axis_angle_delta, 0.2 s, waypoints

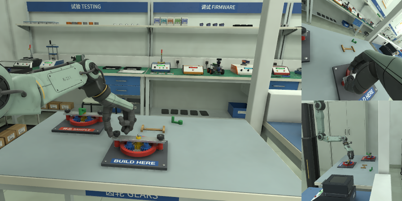R 498 -123 77, -1 0 -100, 67 -74 -1, 39, tips 19 25 149, 31 83 150, 8 83 150, -13 48 80. Base. Camera -221 -302 415, 96 8 -29, 9 -100 2

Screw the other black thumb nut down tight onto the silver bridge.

position: 2.3 -0.1 0.0; rotation: -0.07 -0.04 1.00 6.0; gripper: 2.6; thumb: 0.1 0.3 0.0; index: 0.0 0.0 0.0; middle: 0.0 0.0 0.0; ring: 0.0 0.0 0.0
base: 0.0 0.0 0.0
